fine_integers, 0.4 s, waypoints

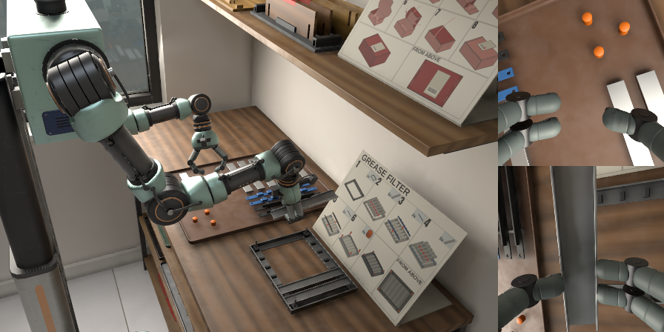R 571 -182 157, 21 24 -95, -2 -97 -25, 23, tips 0 -21 129, 12 19 130, -12 19 130. L 451 150 113, 0 -41 -91, -92 35 -16, 33, tips 0 26 130, 12 -24 131, -12 -24 131. Base. Camera 25 -1093 974, 35 77 -53, 92 -40 2
57066,-18206,15655,-28791,701,-3077,2296,0,-2114,12892,1152,1895,13041,-1151,1887,13029,45110,14973,11314,15901,-23830,5093,3308,0,2606,12952,1152,-2415,13073,-1151,-2408,13067,0,0,0

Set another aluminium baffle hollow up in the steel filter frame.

53303,-27022,7722,-32936,99,-291,837,0,-1346,12634,1151,1232,12806,-1152,1231,12779,40966,22881,7380,21391,-21937,-442,3318,0,2570,12959,1151,-2420,13065,-1152,-2413,13059,2,-26,-1
